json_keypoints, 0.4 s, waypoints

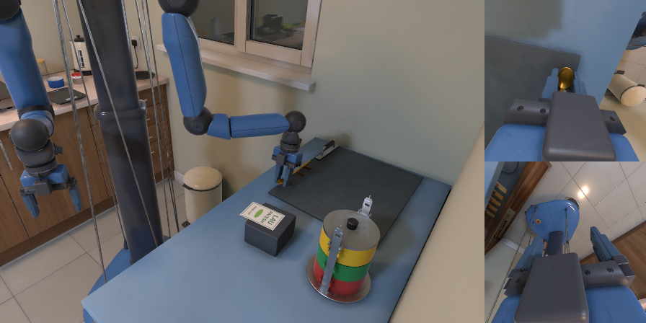R 270 -170 139, 0 0 -100, 0 -100 0, 94. L 183 528 50, 10 -15 -98, -84 -55 -1, 28. Base. Camera 1035 115 716, -81 25 -53, 28 96 3
{"right": {"points": [269.7, -169.6, 259.5, 269.8, -112.6, 139.5, 269.8, -226.6, 139.5]}, "left": {"points": [170.7, 545.9, 167.6, 163.2, 515.2, 49.4, 203.1, 541.5, 49.7]}, "base": [0.0, 0.0, 0.000]}

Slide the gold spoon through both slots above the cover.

{"right": {"points": [269.8, -169.8, 259.4, 269.9, -112.8, 139.4, 269.9, -226.8, 139.4]}, "left": {"points": [303.9, 488.2, 220.0, 299.8, 459.5, 101.9, 332.8, 481.3, 102.1]}, "base": [0.1, -0.1, 0.000]}
